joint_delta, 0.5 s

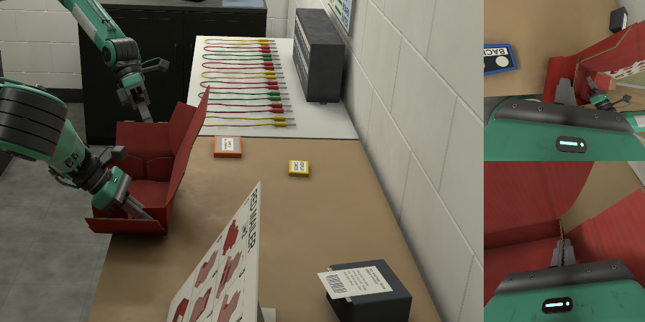R joints 84 18 -125 108 -159 76 -58, 591 -53 40, 75 -4 -66, -6 -100 -1, 2. L joints 91 63 -115 114 85 -23 58, 573 217 138, 40 -59 -71, -1 -77 64, 0. Torso joints 711. Base. Camera 736 -1268 773, 4 90 -44, 100 -2 4

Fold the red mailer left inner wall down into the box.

R496491493493491498495498 L423435550496228486757572 B500500500
